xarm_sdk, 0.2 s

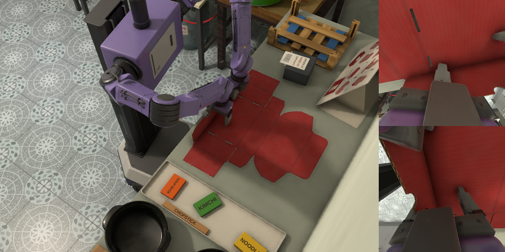R 390 -49 18, -7 2 -100, 99 -9 -7, 76. L 401 86 21, -11 -6 -99, -49 -87 11, 0. Base. Camera 778 -924 1387, -29 48 -83, 89 45 -6
right.set_servo_cartesian([389.8, -48.5, 18.2, -175.8, -0.7, 84.7])
right.set_gripper_position(691)
left.set_servo_cartesian([401.2, 86.1, 20.8, 173.6, 3.8, -29.7])
left.set_gripper_position(0)
base.move(0.0, 0.0, 0.0)

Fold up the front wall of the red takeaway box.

right.set_servo_cartesian([384.6, -50.8, 13.1, -174.4, -0.3, 85.2])
right.set_gripper_position(655)
left.set_servo_cartesian([385.3, 84.5, 20.6, 173.2, 3.5, -29.7])
base.move(-0.1, 0.0, 0.0)
